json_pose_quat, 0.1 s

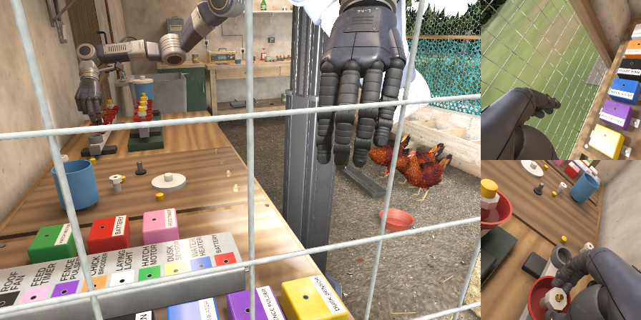R 519 -390 951, 0 0 -100, 26 97 0, 27, tips 15 25 125, 24 67 126, 6 66 125, -10 40 66, -22 39 60. L 322 551 1110, 0 0 -100, -77 -64 0, 96, tips 15 12 123, 21 -106 124, 4 -106 125, -13 -107 122, -28 -104 102. Base. Camera 578 802 1221, -43 -82 -38, -88 47 -2
{"right": {"position": [0.519, -0.390, 0.951], "rotation": [0.001, 0.129, 0.992, 0.001], "gripper": 0.027, "thumb": [0.015, 0.025, 0.125], "index": [0.024, 0.067, 0.126], "middle": [0.006, 0.066, 0.125], "ring": [-0.010, 0.040, 0.066], "little": [-0.022, 0.039, 0.060]}, "left": {"position": [0.322, 0.551, 1.110], "rotation": [0.000, 0.906, -0.423, -0.001], "gripper": 0.096, "thumb": [0.015, 0.012, 0.123], "index": [0.021, -0.106, 0.124], "middle": [0.004, -0.106, 0.125], "ring": [-0.013, -0.107, 0.122], "little": [-0.028, -0.104, 0.102]}, "base": [0.000, 0.000, 0.000]}

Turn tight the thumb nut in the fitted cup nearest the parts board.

{"right": {"position": [0.518, -0.390, 0.951], "rotation": [0.000, 0.307, 0.952, -0.004], "gripper": 0.009, "thumb": [0.015, 0.033, 0.123], "index": [0.023, 0.062, 0.125], "middle": [0.006, 0.064, 0.124], "ring": [-0.010, 0.040, 0.063], "little": [-0.021, 0.039, 0.057]}}
